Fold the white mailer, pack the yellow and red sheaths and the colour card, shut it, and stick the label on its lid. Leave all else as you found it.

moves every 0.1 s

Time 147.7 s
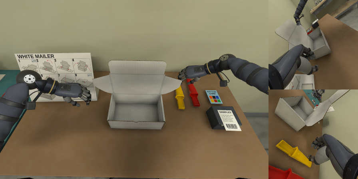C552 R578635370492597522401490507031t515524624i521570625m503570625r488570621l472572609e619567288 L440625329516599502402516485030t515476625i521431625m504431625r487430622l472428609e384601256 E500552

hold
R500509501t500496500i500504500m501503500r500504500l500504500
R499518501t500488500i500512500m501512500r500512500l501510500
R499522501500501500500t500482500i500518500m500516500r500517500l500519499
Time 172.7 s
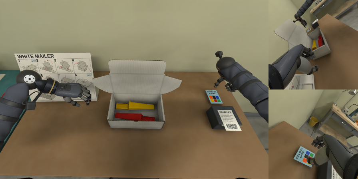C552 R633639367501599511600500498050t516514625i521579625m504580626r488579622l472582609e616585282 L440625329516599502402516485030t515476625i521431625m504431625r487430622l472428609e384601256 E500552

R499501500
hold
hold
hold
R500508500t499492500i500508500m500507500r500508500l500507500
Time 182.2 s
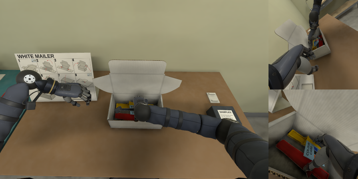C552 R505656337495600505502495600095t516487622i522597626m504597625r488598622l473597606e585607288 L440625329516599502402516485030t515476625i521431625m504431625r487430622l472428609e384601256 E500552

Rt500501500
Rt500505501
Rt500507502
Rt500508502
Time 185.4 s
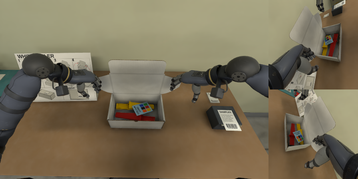C552 R555606329500600500425500566086t515496625i522597626m504597625r488598622l473597606e634562263 L456606331498600500421498438030t515476625i521431625m504431625r487430622l473428609e388599271 E500552

B487500500
R500499499 B472500500
B458500500
B450500500
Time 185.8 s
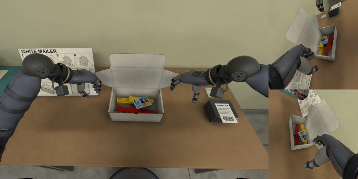C552 R555606329500600500425501566086t515496625i522597626m504597625r488598622l473597606e635562265 L456606331498600499421498438030t515476625i521431625m504431625r487430622l473428609e388598273 E500552

B449500500
B454500501
B465500501
B480500500
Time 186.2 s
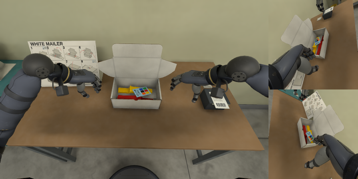C551 R555605329500600501425500566086t515496625i522597626m504597625r488598622l473597606e635562265 L456606332498600500422499438030t515476625i521431625m504431625r487430622l473428609e388599273 E500552

hold
hold
hold
hold
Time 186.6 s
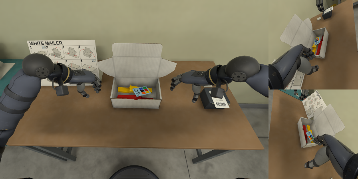C552 R555606329500600500425500566086t515496625i522597626m504597625r488598622l473597606e634562262 L456606331498600500422498438030t515476625i521431625m504431625r487430622l473428609e388598270 E500552

hold
hold
Lt500504500i501495501m500497500r500501499
Lt499515502i501483503m500488502r501512493l501506498
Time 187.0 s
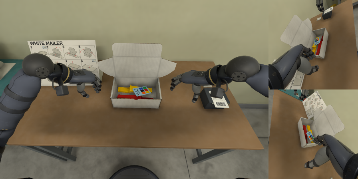C552 R555606329500600500425500566086t515496625i522597626m504597625r488598622l473597606e635562263 L456606331498600500421498438033t515477625i521428626m504429625r487431621l473428609e388599271 E500552

Lt500527501i502475502m501475502r502526476l505524488
Lt500531499i502470498m502471501r503529456l507533469
Lt501523496i502479496m502474498r502518457l505525459
Lr501504469l502511466
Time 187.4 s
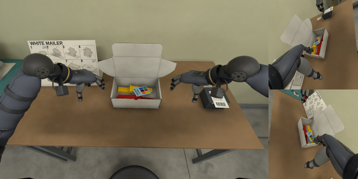C552 R555606329500600500425500566086t515496625i522597626m504597625r488598622l473597606e635562263 L456606331498600500421498438092t515507624i523399626m506400627r490461580l479461581e388599271 E500552

Lr500499490l500501480
Lt500502500r500500497l500499492
Lr500500498
hold
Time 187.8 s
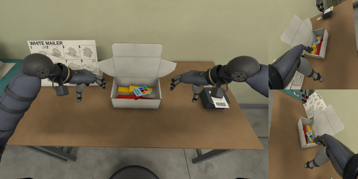C552 R555606329500600500425500566086t515496625i522597626m504597625r488598622l473597606e635562263 L456606331498600500421498438096t515513623i524394624m506394625r490461568l479461561e388599271 E500552

Rt500498500i500503500m500502500r500493500l500499500 Ll500500499
Rt500495499i501506499m501505500r500465492l502480504 Lr500499499
Rt500493499i502506499m502507500r502446469l505452494
Rt500493499i502505499m502507500r502453451l506443467
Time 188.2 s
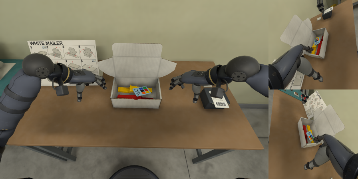C552 R555606329500600500425500566096t515491624i523603625m505603625r488553604l476562608e635562263 L456606331498600500421498438096t515512623i524394624m506394625r490460567l479461560e388599271 E500552

Rr502476456l505463453
Rr501494476l501488460
Rl500501483
Rr501500498l501500496
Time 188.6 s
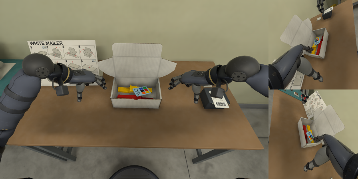C552 R555606329500600500425500566096t515488623i524605624m506606625r490540570l479538562e635562263 L456606331498600500421498438096t515512623i524394624m506394625r490460567l479461560e388599271 E500552

Rr500500498l501500498
Rr500500498
Rr500500498
Rr500500498l500501499
hold
Rr500501499
R500500501t500505501i500497501m500498500 L500500501t500498500i500504501m500502500
R503496517497507505500t500515501i500488501m500490500 L497496517497492495500t500490501i500513501m500510500
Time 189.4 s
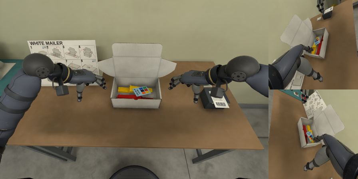C552 R555606330499600499426500567096t516490624i524604625m506605625r490540566l479539560e634562263 L456606332499600499422499437096t515511623i524396625m506395625r490460567l479461560e388599271 E500552

R508490540492518511500t500516501i500486501m500488500 L492490541492482489500t500488501i500515501m500512500
R511487555489523515500t499514500i500488500m500488500 L490486555489477485500t500486501i500512500m500512500
R511487559488524516500t499513500i500490499m500488500 L490486558488476485500t500490501i500511500m500512500
R511487556489525515500t500507500i500489500m500488500 L489486557488475485500i500512500m500512500
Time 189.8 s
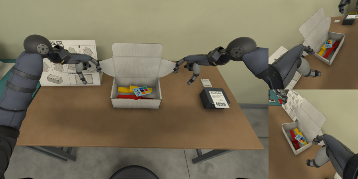C552 R559600352475596487453499588064t515509624i524587625m506589625r490540566l479539560e630565271 L453600355523596485448499414069t515496625i524414625m506410625r490460567l479461560e395597281 E500552

R511486554489525515500t500507500i500495500m500488500 L489486555489475485500t500495500i500505500m500512500
R511486553489525515500t500509500i500498500m500498500r500500499l500500499 L489486554490475485500t500494499i500505500m500505500
R510488554490524515500t499500500i500499500m501500500l501500500e481499528 L489487554490475485500t500492499m500504500
R504498553492520512500t500504500i500496500m500497500l500500499 L496497553491479487500t500497500i500506500m500503500r500500499l500500499
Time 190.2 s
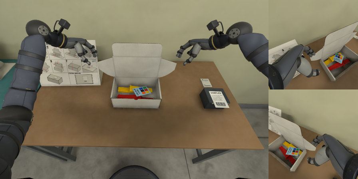C552 R562594377449585486487508599053t515515624i524582625m507583625r490540566l479539559e622567285 L449594379550585483482492402054t515488624i524420626m506419625r490460566l478461560e404592294 E500552

R495509550494514508500t501515498i499490499m500489498r500500498l500500498 L506509551494485491500i500501500m500501500
R493512534497508504500t501500500i500498500m500497500r500500501l500500501 L508511534497492496500t500496500i500502500m500502500
R497506514t500496500r500500501l500500501 L504505513t501484498i499506499m500507498r500500498l501499498
Rm500504501 Lt500499500i500499500m500501500r500500501l501500500
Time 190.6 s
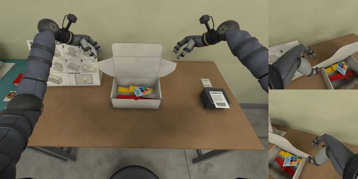C552 R560597388443581488496512599047t515517624i523579625m507579625r490540566l479539559e613568293 L452597391557581484491487401041t516480624i523425625m506424624r490460565l479461558e412588301 E500552

Lt500502500m500499500r500500501
L500499499501499500500
Lm500498500l500500501
R499502502
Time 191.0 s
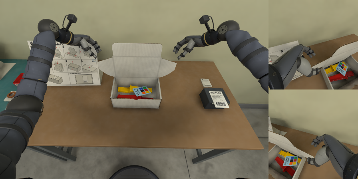C552 R560597388443581488496512599050t515514624i523580625m506579625r490540566l479539560e613569294 L452597391557581486492488401049t515486624i524421625m506421625r490460566l479461559e412588302 E500552

R499501501
R499500500
hold
hold
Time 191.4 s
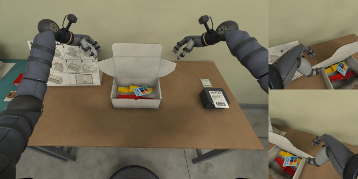C552 R560597389443581488496512599050t515514624i523580625m506579625r490540566l479539560e613569295 L452597391557581486492488401050t515486624i524421625m506421625r490460566l479461560e412588302 E500552

hold
R494508499t500506500i500495500m500495500 L506509500t500495500i500505500m500505500
R488517498499501500500 L512517499499501500500
R486521498i500495500m500495500 L515520498t500495500i500505500
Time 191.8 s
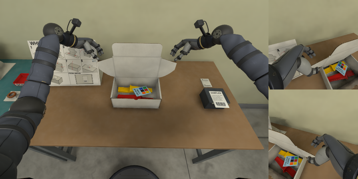C552 R557602388443581488497513599041t515519624i523575625m506575625r490540566l479539560e612570295 L455602391557581484491488401042t515482624i524425626m506425625r490460566l479461560e413590301 E500552

R487519499t500504500i500495500m500495500 L514520499t500496500i500505500m500504500
R486520499t500503500i500495500m500495500 L514521499t500496500i500505500m500504500
R486518499t500503500i500495500m500495500 L513518499i500505500m500504500
R492511499t500503500i500495500m500495500 L508511499t500496500i500506500m500504500
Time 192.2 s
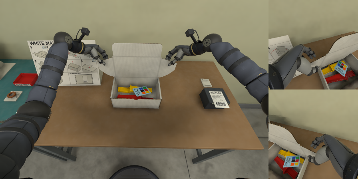C552 R551611388443581488497513599032t515522624i523570625m506569625r490540566l479539560e610574295 L461610390557581484491487401033t515478624i524431626m506429625r490460566l479461560e416594300 E500552

R498503500t500504500i500495500m500495500 Lt500496500i500506500m500504500
Rt500504500i500495500m500495500 Lt500496500i500506500m500504500
Rt500504500i500495500m500495500 Lt500496500i500506500m500504500
Rt500504500i500495500m500495500 Lt499496500i500506500m500504500
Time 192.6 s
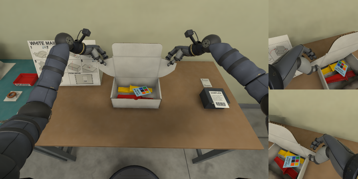C552 R551611388443581488497513599023t515526624i523564625m506564625r490540566l479539560e609575295 L461610390557581484491488401024t516474624i524437626m506434625r490460566l479461560e416595299 E500552

Rt500504500i500495500m500495500 Lt499496500i500506500m500504500
Rt500504500i500495500m500495500 Lt500496500i500506500m500504500
Rt500504500i500495500m500495500 Lt500495500i500506500m500504500
Rt500504500i500494500m500495500 Lt500495500i500506500m500504500
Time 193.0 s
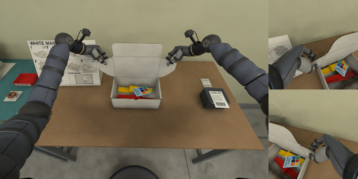C552 R551611388443581488497513599011t515531624i524558626m506557625r490540566l479539560e609575295 L461610390557581485491488401011t515469624i524445626m506439625r490460566l479461560e416595299 E500552

Rt500504500i500494500m500495500 Lt500495500i500505499m500504500
Rt500505500i500494500m500495500 Lt500495500i500504499m500505500
Rt500505500i500495500m500495500 Lt500495500m500505500
Rt500501499i500498499m500499499 Lt500497500i500501500m500505500
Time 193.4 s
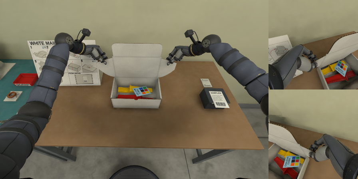C552 R551611388443581488497513599001t516535625i524552626m506552626r490540566l479539560e609575295 L461610390557581485491488401003t515464625i524448626m506445625r490460566l479461560e416595299 E500552

Rt500505498i499497498m500498498r500500499l500500499 Lt500501500m500505500
Rt501511496i498494497m499496497r500500497l501500497 Lt500497499m501500500
Rt502517494i499495497m499494497 Lt501491497i498505498m500501498r500500499l500500499
Ri499497497r500500497 Lt501484495i498507497m500504497r500500497l500500497
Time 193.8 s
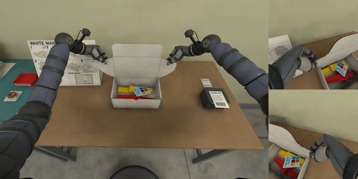C552 R551611388443581488497513599000t515536624i523548625m506550624r490540564l479539557e609575295 L461610390557581485491488401000t515463624i524448626m506447624r490460566l479461559e416595299 E500552

Rt502518494i499495498m500494498r500500497l501500497 Lt501482493i497509496m499506496l501500497
R500499499i498494497 Lr500500497
R500498498t501516495r500500497 Lt502484494i497510496r500500497l501499497
Rm499493496r500500497l500500498
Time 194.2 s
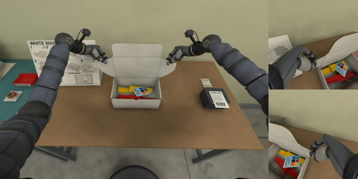C552 R551610388443581488497512599000t515537624i523550625m506550625r491540561l480539554e610575295 L461610390557581485491488401000t515461624i523448626m506447624r490460562l479460556e416595299 E500552

Lm500505498r500500497
Rr500501497l500501498 Lr500500497l500500498
hold
R500500497500504501500 L500500497500496500500r500499497l500500498
R499500491500514501500r499501499l500501499 L501501491500485500500
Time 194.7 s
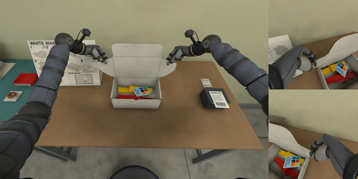C552 R551610387442581490499512599000t515537624i523550625m506550624r491541558l479540552e610575294 L461610390557581486493488401000t515461624i524448626m506447624r491460559l479460553e416596298 E500552

R497500485500523500500 L503501485500477500500
R495499482501525501500 L504501482501475499500t502485494m499506497r499499499l500499499
R493500483501525501500m500491496r500501499l500501499e510500489 L506501483501475499500
R492501485500526502500 L507502484500474498500
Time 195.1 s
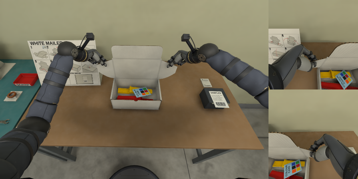C552 R550611382442581512535511593000t513537624i523549625m506552625r490542557l479541551e617575288 L462610385558581509530489405000t513461623i523450625m506446625r490458557l479459552e414605290 E500552

R490501486500526502500 L509502484500474498500t504485495i498508497m500508496r500499499l500499499
R488502485501525503500t505514495i499495498m498489494r500501499 L512503484501475497500
R486502485502525504500 L514503485501475496500
R484503486502525505500 L515504486501475495500
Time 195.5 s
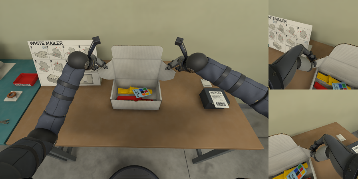C552 R548611377448579532564511576000t513538624i523550625m507552625r490543556l478542551e615580287 L463610379554579530560489421000t513460623i524448626m506446624r490458556l478458551e421613283 E500552

R485504488502525506500 L515505487502475494500t504487495i497511495r500499500
R486505489502525507500t504514495i498492497e477518511 L515506487502475494500e526512492
R486506490503525507500e474518511 L515507488502476493500e526510493
R485506491504524508500e472520510 L515507490503477491500e529510491
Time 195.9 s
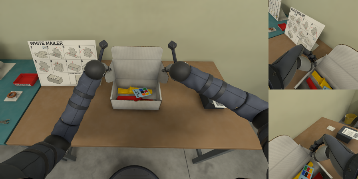C552 R543612372459571557589516543000t514537624i523551626m507551624r490543556l478542551e606588291 L468611374544572555586484452000t515461624i523448626m506448623r490457556l478458551e432619280 E500552

R484507491504524509500e470521508 L515508491504477490500t502485494m499505498e532510490
R484508492505523510500e466527504 L515509491505477490500e533509490
R486511490508520509500e468535493 L514512489508480491500e525510483
R491518485515512506500e480539476 L509518484515488494500e506515467
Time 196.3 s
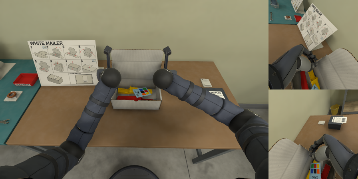C552 R538613368473560576595527513000t515536624i523550625m507551624r490543556l478542551e593599291 L473613370531559574595473481000t515462624i523448626m505448623r490457556l478458551e444623274 E500552

R495523481519504503500e494537463 L505523480519496497500e488518455
R497526480517499501500t504517494i499494497e503530460 L503527480517502498500e479514455
R499527483514496500500e507522462 L501528483513505499500e476509461
R500528486510493499500e510517463 L500529486510507500500e474505467
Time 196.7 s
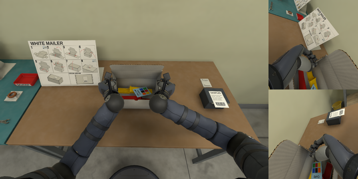C551 R538622360473537589595525518000t515536624i524550625m507551624r490543556l478542551e593612276 L473621362532537587594476476000t515462624i523448625m505447624r490457556l478458551e437629256 E500552

R501528487508491497500e511513465 L499529488509509501500e472501472
R502528488507490496500e511508468 L498529490507510504500i498509496e472498476
R501524491505491495500e509505474 L498526492505509505500e477497483
R500515495 L500516496502506503500
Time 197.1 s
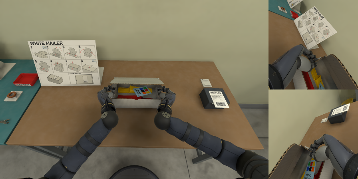C552 R539632355464529589593517532000t515536624i524551625m507552625r490543556l478542551e598616262 L471632357540528587591484463000t514462624i523448625m505447624r490457556l478458551e426629246 E500552

R499506499500497499500t505517494i498494498m498489493
hold
R498502500499499500500
Rm503491495
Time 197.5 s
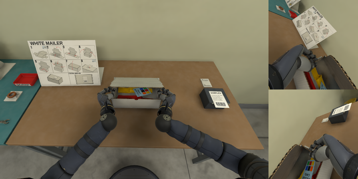C552 R539633354463528589593516534000t515535624i524550625m502551624r490543556l478542551e598616261 L471632356541528587591485461000t514462624i524448625m505447624r490457556l478458551e425628245 E500552

hold
Rt502515495i498494498m502492496
Rt499506498i499497499m498497498
Rt498500500i500501500m496500500
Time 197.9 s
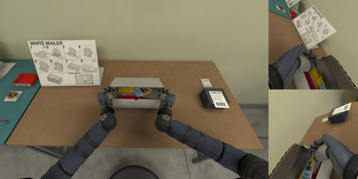C552 R538633354463529589593516533001t517535624i524551626m505551624r490543556l478542551e598616261 L471632356541528587591485461000t514462624i524448625m505447624r490457556l478458551e424628245 E500552

Rt499498500i500502500m497502500
Rt499497500i500503500m498503501
Rt500496500i500505500m498504500
Rt499490500i500515500m499513501r500499504l500499503
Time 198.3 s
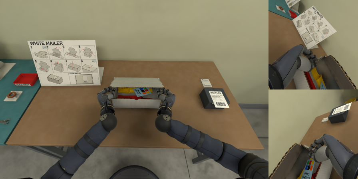C552 R538633354463529588593516534007t516532625i524555626m502554624r490543556l478542551e598616261 L471633356542528587591485461000t514462624i524448625m505447624r490457556l478458551e425628245 E500552

Ri500516500m501517501
Rt499494500i499514499m504518501r500498507l501498506
Ri499505499m505509500l500499503 L502503500
Rm503501500r500500504
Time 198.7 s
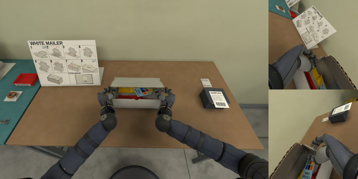C552 R538633354463529588593516534032t515524625i524571625m504573625r490541562l479540556e598616261 L472633356542528586591485461000t514462624i524449625m505447624r490457556l478458551e425628245 E500552

Ri500498500m502497500r500500502l500500502
Rt500501500r500500502
hold
Rm500499500r500500502l500500502
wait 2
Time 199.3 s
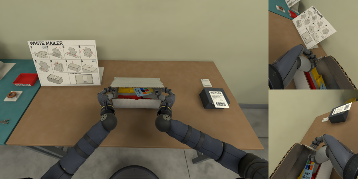C552 R538633354463529588593516534029t515525625i524569625m506569625r490541566l478540559e598616261 L472633356542528586591485461000t514462624i524449625m505447624r490457556l478458551e425628245 E500552

R500495484t500493499i500507500m500507500e500505484
R501489468t500485499i500515500m500515500l501499501e501509467
R508485464500497497500t500477500i500523500m500522500e509504460
R519484471499492492500t500474500i500526500m500526500e523493461
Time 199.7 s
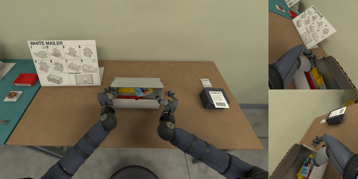C552 R540629343461530587592514536056t515512624i524583625m506583625r490541566l479539560e600618249 L472633356542528586591485461000t514463624i524449625m505447624r490457556l478458551e425628245 E500552

R538485491496485485500t501483501i500520500m500520500e543474469
R551485509495478478500t500488499e556455479
R542478513494472473500e560439498
R525471510493469470500
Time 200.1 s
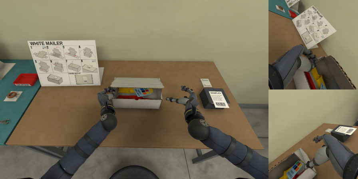C552 R556622343449550570577492563095t515493624i524603625m506602625r490541566l479539560e621600241 L472633356542528586591485461000t514462624i524449625m505447624r490457556l478458551e424628245 E500552

R511468506492468469500
R503468503492468469500
R497469498493469470500
R492471494493469470500
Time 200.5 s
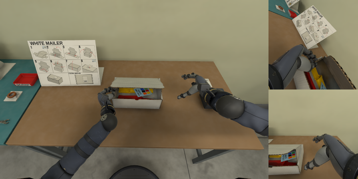C552 R560611343452578541537475590096t515491624i524603625m506603625r490541566l479539560e636572250 L472633356542528586591484461000t514463624i523449625m505447624r490457556l478458551e425628245 E500552

R486473489492469469500
R479475485492469469500
R467479484492470471500
R456483487493473475500
